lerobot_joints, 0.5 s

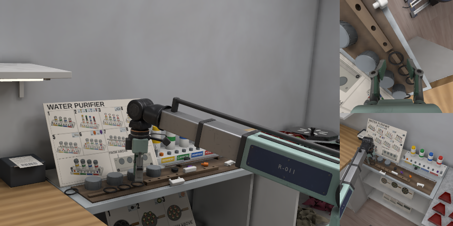R joints -15 98 121 124 0 -98 -45, 722 185 50, 0 0 -100, -87 50 0, 53. Torso joints 546. Base. Camera -327 943 495, 75 -64 -17, -64 -77 6
{"j1.pos": -15.3, "j2.pos": 98.3, "j3.pos": 120.8, "j4.pos": 124.3, "j5.pos": 0.2, "j6.pos": -98.5, "j7.pos": -44.9, "grip.pos": 55, "t1.pos": 546.1, "forward.pos": 0.0, "left.pos": 0.0, "turn_left.pos": 0.0}

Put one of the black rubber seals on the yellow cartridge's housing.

{"j1.pos": -15.3, "j2.pos": 96.9, "j3.pos": 119.9, "j4.pos": 123.4, "j5.pos": 0.2, "j6.pos": -97.0, "j7.pos": -45.0, "grip.pos": 55, "t1.pos": 546.1, "forward.pos": -0.2, "left.pos": 0.0, "turn_left.pos": 0.0}
